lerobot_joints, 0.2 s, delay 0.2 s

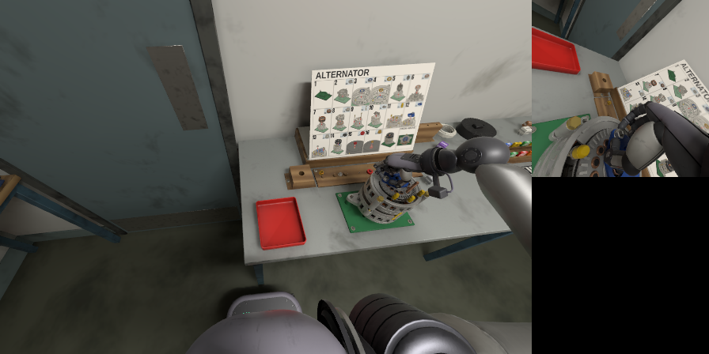R joints 112 104 76 110 -77 -66 -27, 398 -376 164, -2 -1 -100, 85 52 -2, 8, tips 14 24 90, 15 53 91, 5 37 56, -8 34 50. Torso joints 810. Base. Head -6 54. Camera 121 -10 613, 58 -6 -81, -10 -100 0
{"j1.pos": 111.8, "j2.pos": 104.0, "j3.pos": 75.9, "j4.pos": 109.9, "j5.pos": -76.8, "j6.pos": -66.1, "j7.pos": -27.3, "grip.pos": 10, "thumb_x.pos": 13.8, "thumb_y.pos": 23.8, "thumb_z.pos": 89.6, "index_x.pos": 14.8, "index_y.pos": 52.6, "index_z.pos": 91.1, "middle_x.pos": 5.5, "middle_y.pos": 36.8, "middle_z.pos": 55.7, "ring_x.pos": -8.2, "ring_y.pos": 33.6, "ring_z.pos": 50.0, "t1.pos": 809.7, "forward.pos": 0.0, "left.pos": 0.0, "turn_left.pos": 0.0, "pan.pos": -5.6, "tilt.pos": 54.4}

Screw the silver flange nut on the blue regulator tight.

{"j1.pos": 113.1, "j2.pos": 98.6, "j3.pos": 73.5, "j4.pos": 100.7, "j5.pos": -63.5, "j6.pos": -73.3, "j7.pos": -53.3, "grip.pos": 5, "thumb_x.pos": 14.4, "thumb_y.pos": 26.0, "thumb_z.pos": 89.6, "index_x.pos": 14.8, "index_y.pos": 50.7, "index_z.pos": 90.9, "middle_x.pos": 5.6, "middle_y.pos": 36.8, "middle_z.pos": 62.4, "ring_x.pos": -8.2, "ring_y.pos": 33.6, "ring_z.pos": 56.0, "t1.pos": 809.7, "forward.pos": 0.0, "left.pos": 0.0, "turn_left.pos": 0.0, "pan.pos": -5.5, "tilt.pos": 54.3}
